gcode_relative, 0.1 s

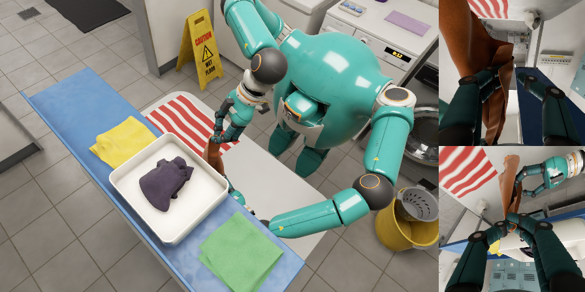R 542 -42 1230, 35 -24 -91, 44 90 -6, 0, tips 0 -5 145, 12 0 144, -12 4 148. L 592 -46 1029, 0 -100 -7, 100 0 0, 18, tips 0 18 146, 12 -17 147, -12 -17 147. Base. Camera 846 239 1809, -41 -37 -83, -70 72 2

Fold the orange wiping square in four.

T1 G91 G1 X0.0 Y0.0 Z0.0 A0.0 B0.0 C0.0 S0.3
T2 G91 G1 X-1.5 Y0.2 Z1.0 A0.0 B0.0 C0.0 S17.5
